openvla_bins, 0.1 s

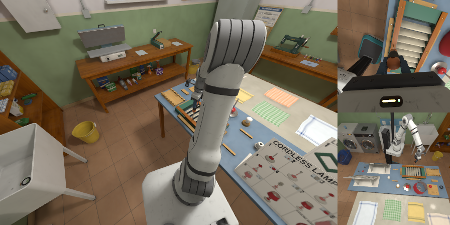R 186 -55 769, 0 65 76, 61 -60 52, 31. Base. Camera 772, 0 -66 -75

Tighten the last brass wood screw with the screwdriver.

128 127 127 128 114 113 2 128 128 128
